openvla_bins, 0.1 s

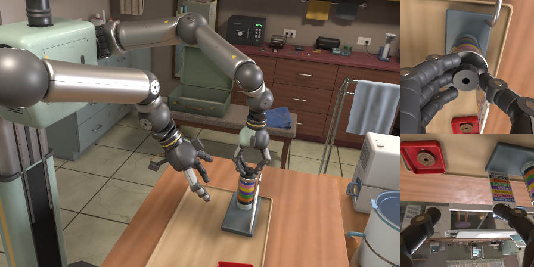R 12 137 932, 52 77 37, 1 -44 90, 62, tips 0 -41 145, 23 103 129, 0 39 147, -23 102 129. L 157 110 1130, -6 90 44, 97 16 -20, 27, tips 0 21 145, 23 -17 146, 0 -23 147, -23 -17 146. Base. Camera 760, 6 -90 -44

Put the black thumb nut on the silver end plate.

128 128 128 128 128 128 127 128 128 128 128 128 128 128 128 128 128 128 128 128 127 128 126 165 145 24 128 129 128 128 127 128 128 128 128 128 128 128 128 128 128
